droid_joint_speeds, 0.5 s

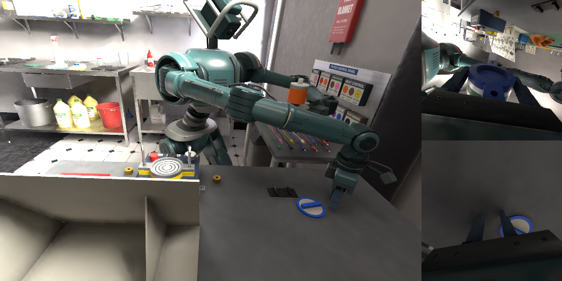R joints 89 7 -106 43 -79 78 26, 613 -92 841, 0 0 -100, 15 -99 0, 34. L joints 73 49 -82 100 -13 56 88, 401 29 1024, -30 -95 -4, 95 -30 -1, 94. Torso joints 341. Base. Camera 627 -689 1253, -58 68 -45, 75 66 5

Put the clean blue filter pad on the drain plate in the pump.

[0.09, 0.16, 0.02, 0.27, -0.02, 0.03, -0.28, 0.69, 0.00, 0.00, 0.00, 0.00, 0.00, 0.00, 0.00, 0.24, 0.000, 0.000, 0.000, 0.000]
